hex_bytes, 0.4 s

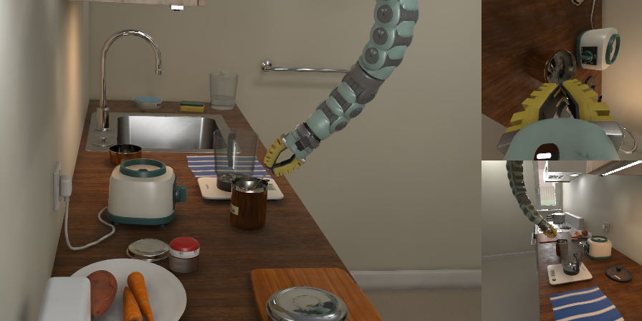R 106 497 1635, -69 72 4, -72 -70 3, 0. Camera 1563, 2 29 96, 100 -6 0

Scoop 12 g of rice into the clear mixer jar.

8247AD6DB55A83980DFFF
